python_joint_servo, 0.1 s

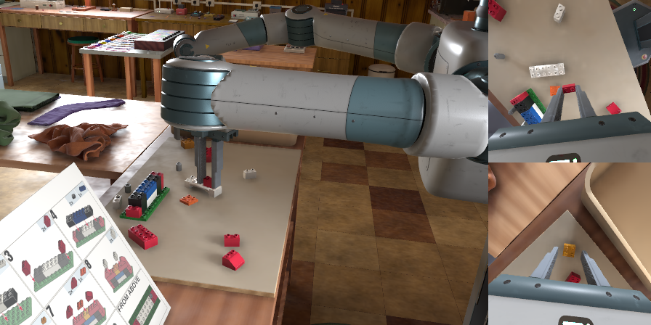R joints 95 31 -111 58 -77 77 70, 769 -323 55, 0 0 -100, -70 -71 0, 58. L joints 93 16 -99 96 93 -82 -27, 587 5 78, -1 0 -100, -96 28 1, 30. Torso joints 630. Base. Camera 254 974 580, 23 -89 -41, -96 -26 3
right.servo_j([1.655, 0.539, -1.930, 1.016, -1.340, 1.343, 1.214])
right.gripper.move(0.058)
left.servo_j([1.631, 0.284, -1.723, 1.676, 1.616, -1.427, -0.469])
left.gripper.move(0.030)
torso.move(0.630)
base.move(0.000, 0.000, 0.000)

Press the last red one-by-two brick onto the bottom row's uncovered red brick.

left.servo_j([1.653, 0.353, -1.717, 1.509, 1.657, -1.457, -0.534])
left.gripper.move(0.020)
